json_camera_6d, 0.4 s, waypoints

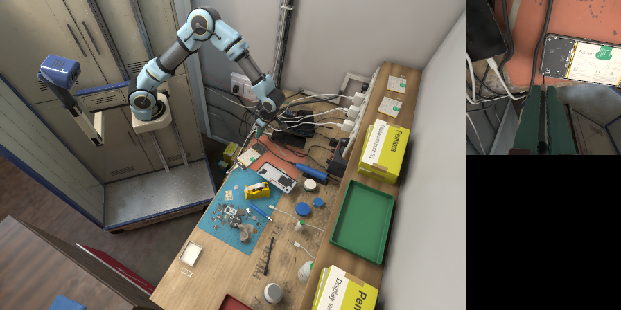R 121 -93 1155, -13 46 88, -68 61 -41, 7. Camera 970, -3 -58 -82
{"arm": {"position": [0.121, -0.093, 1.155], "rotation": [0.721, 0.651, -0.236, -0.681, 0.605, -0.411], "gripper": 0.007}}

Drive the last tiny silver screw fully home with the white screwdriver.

{"arm": {"position": [0.123, -0.098, 1.158], "rotation": [0.980, 0.035, 0.194, 0.086, 0.810, -0.580], "gripper": 0.000}}
